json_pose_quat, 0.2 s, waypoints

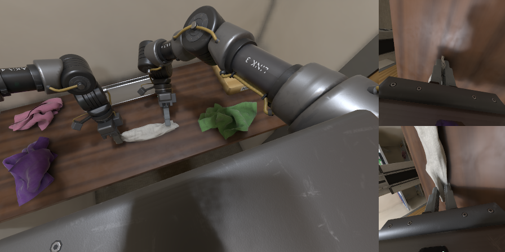R 447 -48 24, -71 16 -69, 69 -1 -72, 14. L 438 151 22, -29 0 -96, 96 -1 -29, 5. Base. Camera 110 -22 620, 43 -16 -89, -34 -94 0
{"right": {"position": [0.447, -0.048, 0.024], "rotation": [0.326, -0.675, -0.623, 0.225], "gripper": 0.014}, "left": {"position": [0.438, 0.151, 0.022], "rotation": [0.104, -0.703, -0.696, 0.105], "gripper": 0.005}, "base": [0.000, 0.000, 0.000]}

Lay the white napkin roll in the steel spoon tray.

{"right": {"position": [0.455, -0.050, 0.032], "rotation": [0.320, -0.677, -0.627, 0.216]}, "left": {"gripper": 0.004}}
